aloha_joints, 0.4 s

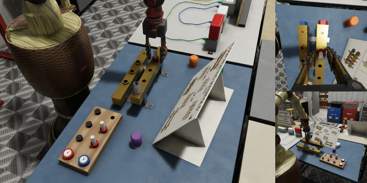R joints -16 15 36 95 0 34 90, 539 147 136, 0 0 -100, 96 28 0, 44. Torso joints 278. Base. Camera 1002 -612 859, -42 54 -73, 84 54 -8
[-0.279, 0.259, 0.632, 1.651, 0.000, 0.597, 1.566, 0.33, 0.278, 0.000, 0.000, 0.000]

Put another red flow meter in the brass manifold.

[-0.280, 0.248, 0.625, 1.654, -0.002, 0.614, 1.543, 0.34, 0.278, 0.000, 0.000, 0.000]
